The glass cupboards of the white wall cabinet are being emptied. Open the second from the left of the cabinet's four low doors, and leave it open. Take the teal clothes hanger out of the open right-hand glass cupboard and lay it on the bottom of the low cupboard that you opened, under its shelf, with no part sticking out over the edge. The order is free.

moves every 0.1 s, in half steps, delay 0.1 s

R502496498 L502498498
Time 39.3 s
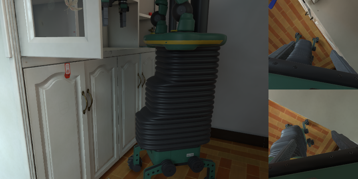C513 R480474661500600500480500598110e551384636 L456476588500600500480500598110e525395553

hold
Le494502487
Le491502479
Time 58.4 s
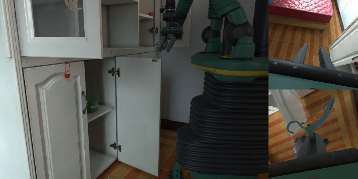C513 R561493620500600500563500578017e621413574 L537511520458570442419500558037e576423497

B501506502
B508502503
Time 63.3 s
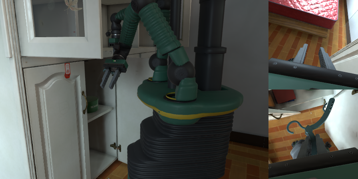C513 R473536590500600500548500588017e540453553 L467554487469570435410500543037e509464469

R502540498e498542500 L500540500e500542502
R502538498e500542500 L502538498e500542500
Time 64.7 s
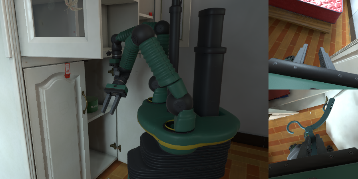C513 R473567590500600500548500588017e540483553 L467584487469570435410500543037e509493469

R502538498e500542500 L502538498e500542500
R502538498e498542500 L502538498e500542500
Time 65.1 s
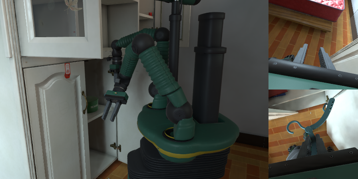C513 R473577589500600500548500588017e540494552 L467594487469570435410500543037e509505469

R502538500e500542502 L502540498e500542500
R502538498e500542500 L502538498e500542500
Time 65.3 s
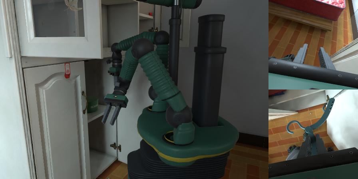C513 R473580590500600500548500588017e540496553 L467598487469570435410500543037e509507469

R502538498e500542500 L502538498e500542500
R502536498e500542500 L500538500e500542500
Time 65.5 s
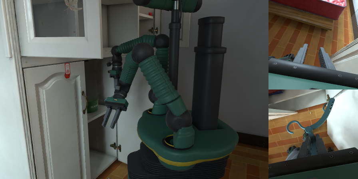C513 R473586590500600500548500588017e540503553 L467603487469570435410500543037e509514469

R502532498e500542500 L502534500e504540500
R500526498e500542500 L502528498e506538499
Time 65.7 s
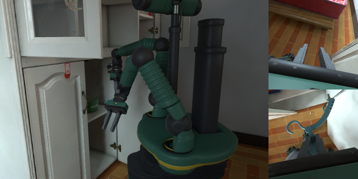C513 R473589589500600500548500588017e540505553 L467606487469570435410500543037e509516469

R500520500e500534500 L500522498e504530499
R502516500e500522500 L500514498e500520500
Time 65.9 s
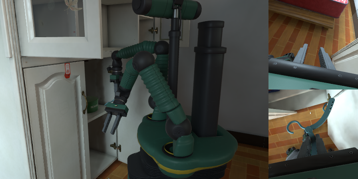C513 R473592589500600500548500588017e540511552 L467610487470570435410500543037e510521469

R502510498e500510500 L502508500e498510500
R502502498
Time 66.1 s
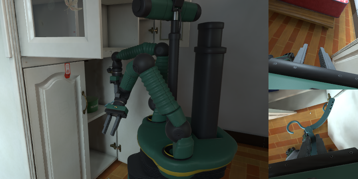C513 R473594590500600500548500588017e540513552 L467611487469570435410500543037e510523468

hold
hold
R500502498
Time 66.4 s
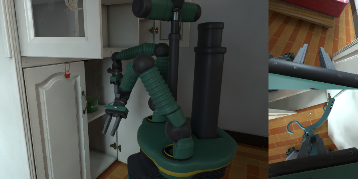C513 R473594590500600500548500588017e541513552 L467611487469570435410500543037e510523469

R498522500
R496546501502500502500
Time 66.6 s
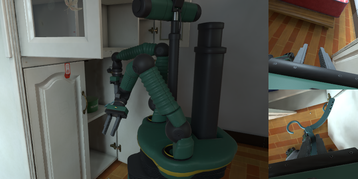C513 R473594589500600500548500588017e540513553 L467611487469570435410500543037e510523469

R494572503503500504500
R494590503503500506500
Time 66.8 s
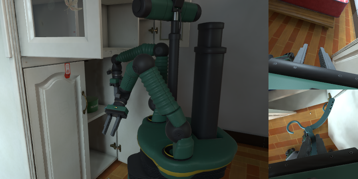C513 R472599590500600500548500588017e539513553 L467611487469570435410500543037e510523469

R491600505503500508500 L500498498
R491604505505500509500
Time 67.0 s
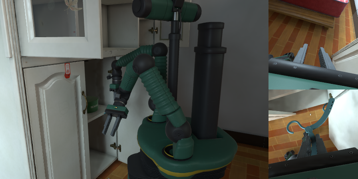C513 R471609590499600501548500588017e536513554 L467611487469570435410500543037e510523469

R491604505505500509500
R487604504505500509500
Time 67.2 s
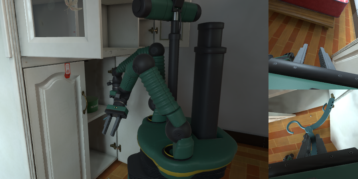C513 R470620591496600502548500588017e532513556 L467611487469570435410500543037e510523468

R485604506505500509500
R481602508505500511500
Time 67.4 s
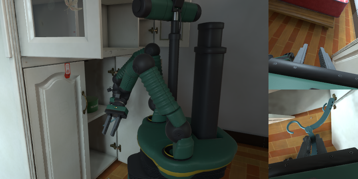C513 R469632592494600503548500588017e525513559 L467611487469570435410500543037e510523468

R476600511506500513500
R472600513508500515500
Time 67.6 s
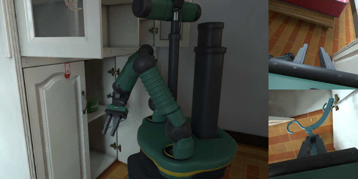C513 R467644592491599505548500588017e516516563 L467611487469570435410500543037e510523468

R466598514508500517500
R464598516510500517500
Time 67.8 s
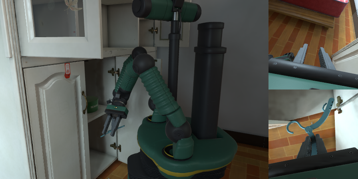C513 R463658594485599508548500588017e502522571 L467611487469570435410500543037e510523468

R460596515510498517500
R458596515510498519500
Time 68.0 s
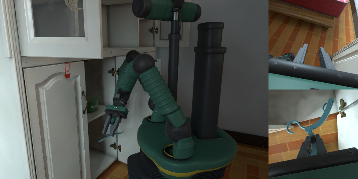C513 R459669596480597511548500588017e493530578 L467611487469570435410500543037e510523468

R458594517510500519500
R458594517510500519500
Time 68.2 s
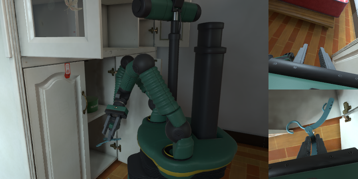C513 R456677598475596514547500588017e489535582 L467611487469570435410500543037e510523468

R453592518510500519500
R451592520508500519500
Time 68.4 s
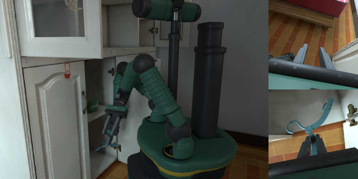C513 R451687600469594517547500588017e482545588 L467611487469570435410500543037e510523468

R447588524508498519500
R442586525510498519500
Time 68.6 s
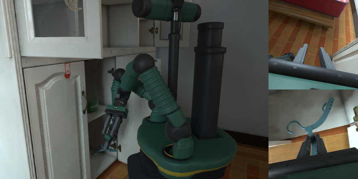C513 R446697602463591520547500588017e477557593 L467611487469570435410500543037e510523468

R438582526510500519500
R436578528510500517500
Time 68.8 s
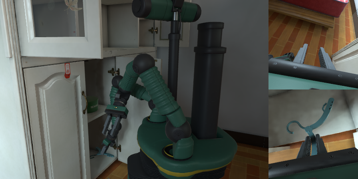C513 R440707605458588522547500588017e474569596 L467611487469570435410500543037e510523468

R432574532510500517500
R429570533508500515500
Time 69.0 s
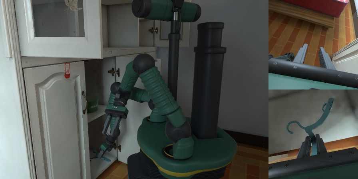C513 R433716608452584525547500588017e471581597 L467611487469570435410500543037e510523468

R425560535506498513500
R423548535505498511500
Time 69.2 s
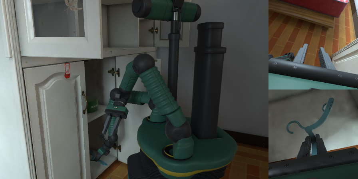C513 R426724611448581528547500588017e470591597 L467611487469570435410500543037e510523468

R423536537503500506500
R423526537503500504500
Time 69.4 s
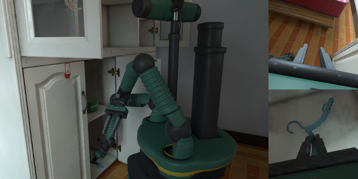C513 R418730615445578528546500589017e470600596 L467611487469570435410500543037e510523468

R425524533
R434526528
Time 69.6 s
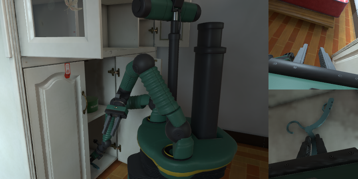C513 R408735620444577529546500589017e471610593 L467611487469570435410500543037e510523468

R457526519500500502500
R481524510
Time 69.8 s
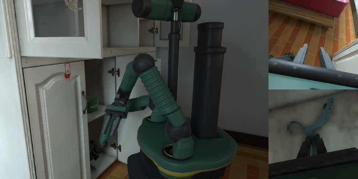C513 R403738622444577529546500589017e471613591 L467611487469570435410500543037e510523468

R494512503
hold
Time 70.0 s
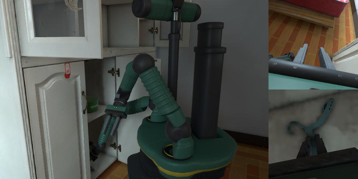C513 R400741624443577529546500589017e473619590 L467611487469570435410500543037e510523468

hold
R500496500
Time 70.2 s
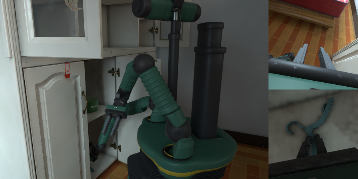C513 R400741624443577529546500589017e473619590 L467611487469570435410500543037e510523468

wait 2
R498498500
R498498502
hold
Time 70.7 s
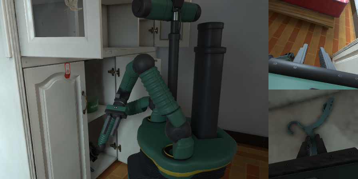C513 R400741624443577529546500589017e473620590 L467611487469570435410500543037e510523468

hold
hold
R500498500500500502523
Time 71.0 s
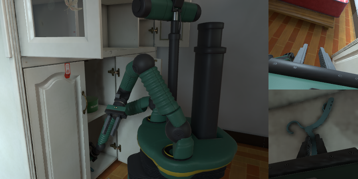C513 R400741624443577529546500589017e473620590 L467611487469570435410500543037e510523468

hold
hold
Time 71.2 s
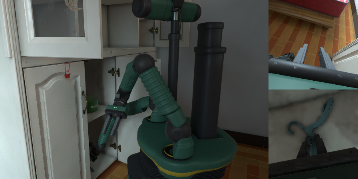C513 R400742624443577529546500589021e473620590 L467611487469570435410500543037e510523468

hold
R506486499
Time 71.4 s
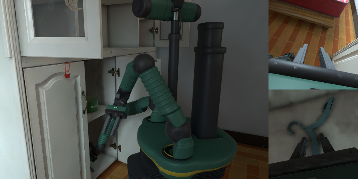C513 R400741623443577529546500589040e473620590 L467611487469570435410500543037e510523468

R513466494502500500500
R530450484
